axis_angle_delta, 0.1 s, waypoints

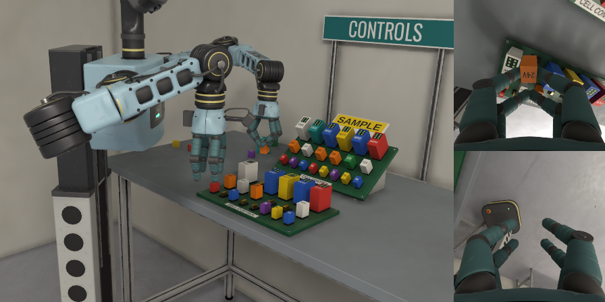R 297 -385 223, 0 0 -100, -10 -99 0, 36, tips 18 -26 131, 19 26 131, -19 26 131, -19 -26 131. L 419 114 147, -5 -9 -100, 93 -37 -1, 15, tips 18 15 129, 19 -17 130, -19 -4 126, -19 5 126. Base. Camera 379 -1309 541, -5 96 -28, 100 6 2

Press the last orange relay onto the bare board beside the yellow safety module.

right position: 0.0 0.0 0.0; rotation: 1.00 0.03 -0.01 0.1; gripper: 3.6; thumb: 0.0 0.1 0.0; index: 0.0 0.0 0.0; middle: 0.0 -0.1 0.0; ring: 0.0 0.0 0.0
left position: 0.0 -11.2 -0.3; rotation: -0.03 0.11 -0.99 12.6; gripper: 0.1; thumb: 0.0 -2.5 -1.4; index: 0.0 4.0 -2.7; middle: 0.0 2.6 -1.9; ring: 0.0 -2.6 -1.9
base: 0.0 0.0 0.0
